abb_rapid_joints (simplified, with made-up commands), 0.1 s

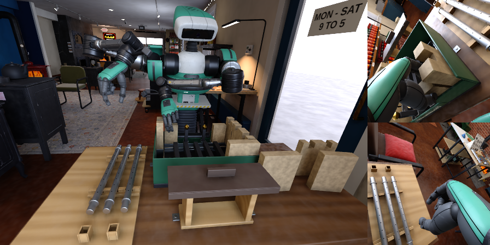R joints 143 73 -123 124 -111 94 -88, 459 -332 284, 1 0 -100, 70 -71 1, 20, tips 15 23 124, 15 71 126, 7 43 74, -10 40 66, -22 39 59. L joints 90 -8 -99 105 51 -110 105, 324 -126 116, -1 25 -97, -100 0 1, 25, tips 15 -28 124, 24 -68 125, 7 -68 125, -10 -43 56, -22 -42 51. Torso joints 244. Base. Camera 1072 -157 455, -92 12 -38, 11 99 4
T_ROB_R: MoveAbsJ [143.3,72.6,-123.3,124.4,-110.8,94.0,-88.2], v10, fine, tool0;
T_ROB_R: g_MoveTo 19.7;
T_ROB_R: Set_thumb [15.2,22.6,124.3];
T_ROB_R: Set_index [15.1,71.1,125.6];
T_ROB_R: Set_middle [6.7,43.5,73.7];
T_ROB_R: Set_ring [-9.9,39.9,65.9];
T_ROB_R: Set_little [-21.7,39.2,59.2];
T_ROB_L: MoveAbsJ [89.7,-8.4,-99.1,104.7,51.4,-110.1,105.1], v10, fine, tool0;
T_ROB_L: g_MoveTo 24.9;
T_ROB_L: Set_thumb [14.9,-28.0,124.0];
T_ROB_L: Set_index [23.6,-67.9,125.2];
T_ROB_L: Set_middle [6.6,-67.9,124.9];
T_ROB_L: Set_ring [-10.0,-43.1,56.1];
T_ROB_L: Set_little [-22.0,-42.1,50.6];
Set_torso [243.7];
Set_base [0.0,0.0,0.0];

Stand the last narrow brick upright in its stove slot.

T_ROB_R: MoveAbsJ [143.4,72.6,-123.2,124.3,-110.7,94.0,-88.3], v10, fine, tool0;
T_ROB_R: g_MoveTo 20.0;
T_ROB_R: Set_thumb [15.4,22.5,124.3];
T_ROB_R: Set_index [15.1,71.5,124.9];
T_ROB_R: Set_middle [6.6,43.5,73.9];
T_ROB_R: Set_ring [-9.9,39.9,65.2];
T_ROB_R: Set_little [-21.5,39.2,59.3];
T_ROB_L: MoveAbsJ [88.9,-8.3,-99.3,104.7,50.5,-110.2,105.0], v50, fine, tool0;
T_ROB_L: g_MoveTo 11.3;
T_ROB_L: Set_thumb [14.8,-29.4,123.5];
T_ROB_L: Set_index [23.5,-67.4,124.6];
T_ROB_L: Set_middle [6.7,-66.9,124.4];
T_ROB_L: Set_ring [-10.2,-42.9,56.0];
T_ROB_L: Set_little [-21.7,-42.1,50.5];
Set_torso [242.8];
Set_base [0.0,-0.1,0.0];
